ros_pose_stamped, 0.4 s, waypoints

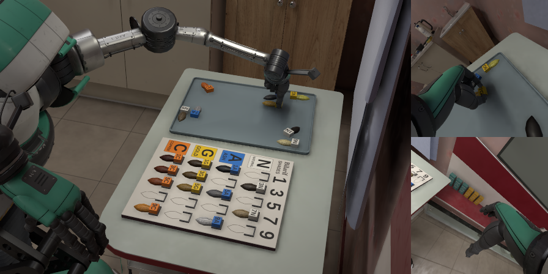R 420 -350 328, 0 0 -100, 100 0 0, 96, tips 15 -12 123, 21 106 124, 4 106 125, -13 107 122, -28 104 102. L 640 542 30, 0 4 -100, 3 -100 -4, 9, tips 15 -29 124, 17 -62 125, 7 -44 71, -10 -40 63, -21 -39 57. Base. Camera 752 -830 950, -19 76 -62, 97 26 2
right_pose: {position: {x: 0.4199, y: -0.3501, z: 0.3285}, orientation: {x: -0.707, y: -0.707, z: 0.000, w: 0.000}}
right_gripper: {position: 0.0960}
right_thumb: {thumb_x: 0.0150, thumb_y: -0.0120, thumb_z: 0.1231}
right_index: {index_x: 0.0211, index_y: 0.1056, index_z: 0.1242}
right_middle: {middle_x: 0.0040, middle_y: 0.1063, middle_z: 0.1253}
right_ring: {ring_x: -0.0125, ring_y: 0.1067, ring_z: 0.1216}
right_little: {little_x: -0.0281, little_y: 0.1044, little_z: 0.1022}
left_pose: {position: {x: 0.6400, y: 0.5421, z: 0.0303}, orientation: {x: -1.000, y: -0.015, z: 0.002, w: 0.021}}
left_gripper: {position: 0.0088}
left_thumb: {thumb_x: 0.0152, thumb_y: -0.0290, thumb_z: 0.1240}
left_index: {index_x: 0.0168, index_y: -0.0621, index_z: 0.1252}
left_middle: {middle_x: 0.0067, middle_y: -0.0436, middle_z: 0.0710}
left_ring: {ring_x: -0.0096, ring_y: -0.0399, ring_z: 0.0625}
left_little: {little_x: -0.0209, little_y: -0.0393, little_z: 0.0565}
base: {forward: 0.0000, left: 0.0000, turn_left: 0.000}

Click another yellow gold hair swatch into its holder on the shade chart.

right_pose: {position: {x: 0.4196, y: -0.3501, z: 0.3286}, orientation: {x: -0.707, y: -0.707, z: 0.000, w: 0.000}}
left_pose: {position: {x: 0.6284, y: 0.5003, z: 0.0615}, orientation: {x: -1.000, y: -0.015, z: 0.003, w: 0.015}}
left_gripper: {position: 0.0000}
left_thumb: {thumb_x: 0.0177, thumb_y: -0.0511, thumb_z: 0.1170}
left_index: {index_x: 0.0193, index_y: -0.0413, index_z: 0.1173}
left_middle: {middle_x: 0.0068, middle_y: -0.0437, middle_z: 0.0659}
left_ring: {ring_x: -0.0095, ring_y: -0.0399, ring_z: 0.0586}
left_little: {little_x: -0.0209, little_y: -0.0399, little_z: 0.0531}
